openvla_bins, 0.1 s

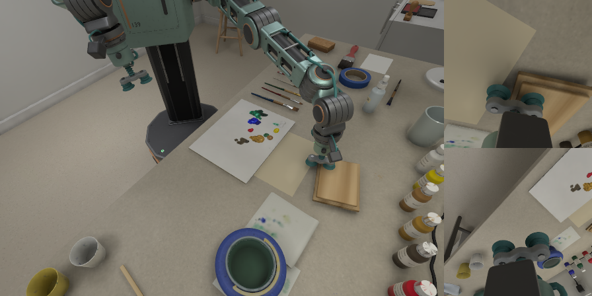R -215 -163 565, 24 68 69, 91 -40 7, 40. L 285 48 644, 15 72 68, 91 17 -37, 0. Camera 564, -7 -63 -77

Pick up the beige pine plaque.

128 128 128 128 128 128 255 127 124 124 124 130 127 0
